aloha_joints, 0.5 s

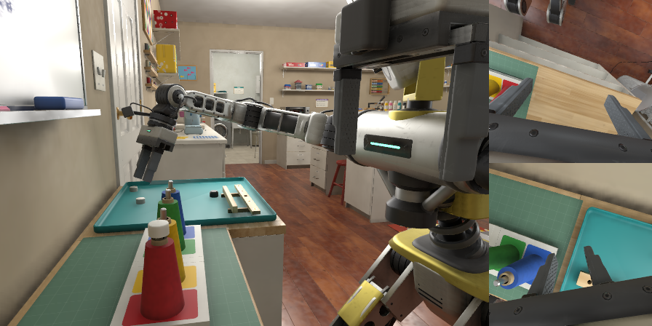R joints 104 60 -92 89 -85 77 5, 543 -317 141, 37 16 -92, 40 -91 0, 42. L joints 138 57 -101 108 125 -110 55, 340 253 269, 0 0 -100, 0 100 0, 110. Torso joints 225. Base. Camera 535 459 304, -30 -94 -18, -95 31 0
[2.416, 0.991, -1.761, 1.877, 2.180, -1.920, 0.952, 1.00, 1.820, 1.051, -1.606, 1.548, -1.487, 1.343, 0.091, 0.38, 0.225, 0.000, 0.000, 0.000]

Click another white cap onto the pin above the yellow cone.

[2.416, 0.991, -1.762, 1.877, 2.180, -1.921, 0.951, 1.00, 1.757, 1.141, -1.668, 1.298, -1.457, 1.282, -0.157, 0.38, 0.225, 0.000, 0.000, 0.000]
